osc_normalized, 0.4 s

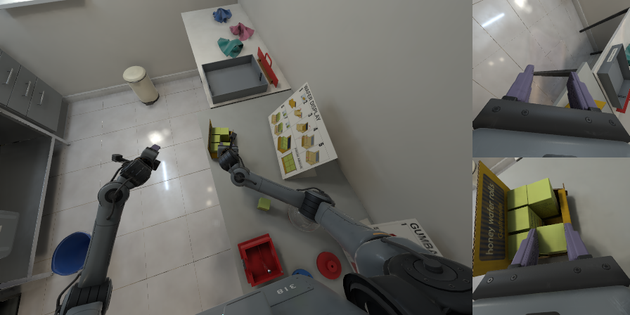R 603 -87 881, 71 -11 -70, -29 -95 -14, 45. L 611 246 980, 71 0 -71, 50 -71 50, 58. Base. Camera 216 -18 1617, 38 -12 -92, -30 -95 0

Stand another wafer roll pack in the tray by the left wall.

[-0.002, -0.002, 0.009, 0.000, 0.000, 0.000, -0.28, -0.273, -0.312, -0.044, 0.127, 0.054, -0.209, -0.45, 0.000, 0.000, 0.000]
